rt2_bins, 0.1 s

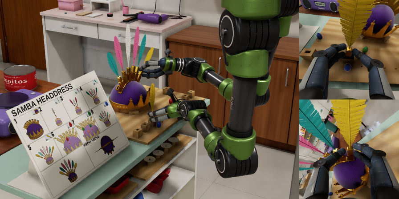R 653 -387 145, 94 14 -31, -12 -70 -70, 17, tips 0 -17 145, 12 18 147, -12 18 147. L 501 -152 61, 91 -11 -41, -12 -99 1, 14, tips 0 15 146, 12 -15 147, -12 -16 147. Base. Camera -159 1366 816, 38 -84 -39, -91 -41 0

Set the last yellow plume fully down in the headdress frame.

0 123 127 128 123 138 131 213 128 128 128 128 128 128 128 128 128 128 128 128 128 128 128 255 128 128 127 128 128 128 128 128 128 128 128 128
